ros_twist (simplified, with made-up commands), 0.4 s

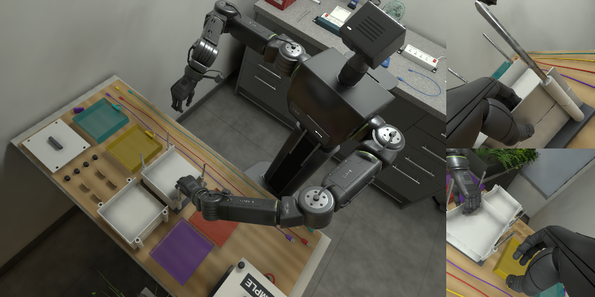R 461 -300 256, 0 -1 -100, 98 18 0, 22, tips 13 22 104, 20 56 105, 5 56 105, -8 34 56, -18 33 50. L 572 -90 86, 0 -23 -97, -3 97 -23, 16, tips 13 -25 104, 17 -54 105, 3 -53 105, -10 -54 102, -23 -56 92. Base. Camera 796 209 1010, -40 -34 -85, -79 59 14

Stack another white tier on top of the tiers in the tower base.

right_twist: {linear: {x: 0.000, y: 0.000, z: 0.000}, angular: {x: 0.00, y: 0.00, z: 0.00}}
right_gripper: {position: 0.021}
right_thumb: {thumb_x: 0.000, thumb_y: 0.000, thumb_z: 0.000}
right_index: {index_x: 0.000, index_y: 0.000, index_z: 0.000}
right_middle: {middle_x: 0.000, middle_y: 0.000, middle_z: 0.000}
right_ring: {ring_x: 0.000, ring_y: 0.000, ring_z: 0.000}
right_little: {little_x: 0.000, little_y: 0.000, little_z: 0.000}
left_twist: {linear: {x: 0.000, y: 0.001, z: 0.115}, angular: {x: 0.00, y: 0.00, z: 0.00}}
left_gripper: {position: 0.026}
left_thumb: {thumb_x: 0.000, thumb_y: 0.006, thumb_z: 0.000}
left_index: {index_x: 0.000, index_y: -0.006, index_z: 0.000}
left_middle: {middle_x: 0.000, middle_y: -0.006, middle_z: 0.000}
left_ring: {ring_x: 0.000, ring_y: -0.006, ring_z: 0.000}
left_little: {little_x: 0.000, little_y: -0.006, little_z: 0.000}
cmd_vel: {linear: {x: 0.000, y: 0.000}, angular: {z: 0.000}}
